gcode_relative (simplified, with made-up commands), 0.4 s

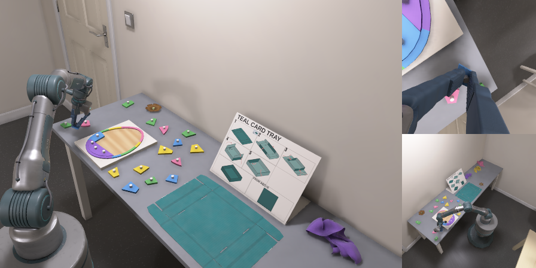R 621 339 823, -9 30 -95, -29 91 31, 11. Base. Camera -430 -756 1768, 76 29 -57, 39 -92 5

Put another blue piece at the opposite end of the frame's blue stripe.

G91 G1 X-13.5 Y-80.8 Z2.5 A-0.7 B0.0 C-37.6 S7.2
